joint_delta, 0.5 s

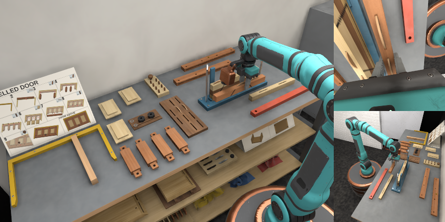R joints 6 -9 112 0 77 -104, 556 -51 132, 0 1 -100, -99 -13 0, 26. Base. Camera -309 616 915, 72 -22 -66, -35 -93 -8

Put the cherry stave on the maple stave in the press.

R534586384496529467474 B500500500
